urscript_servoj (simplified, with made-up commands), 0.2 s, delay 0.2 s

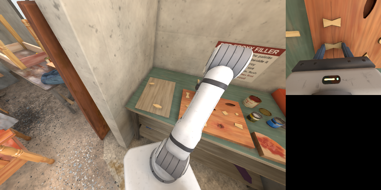R joints 48 35 96 0 50 -112, 436 -422 37, 0 0 -100, -89 45 0, 56. Torso joints 415. Base. Camera 2 134 627, 67 -14 -73, -21 -98 0
servoj([0.8435, 0.6093, 1.6694, 0.0019, 0.8660, -1.9464])
rq_move(126)
set_torso([0.415])
set_base([0.000, 0.000, 0.0000])

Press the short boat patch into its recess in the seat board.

servoj([0.8428, 0.5936, 1.6650, 0.0023, 0.8851, -1.9460])
rq_move(93)
